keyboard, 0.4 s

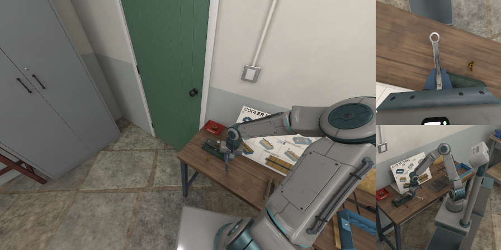R 230 641 410, 0 100 -1, -97 0 24, 13. Base. Camera 711, 0 67 74, 100 0 0

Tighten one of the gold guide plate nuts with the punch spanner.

> a25 r1 w12 e22 x13
